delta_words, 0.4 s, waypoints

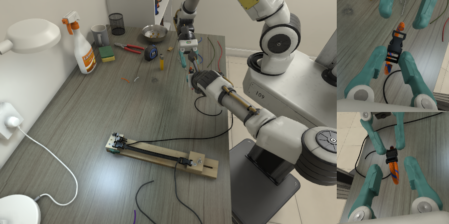R 94 490 662, 12 50 -86, -99 0 -14, 32. L 105 511 601, -14 57 81, 98 -3 19, 18. Camera 641, 1 77 64, 100 -2 0

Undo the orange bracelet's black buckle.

R right 6 down 18 near 30 tipaway 0 L close 17
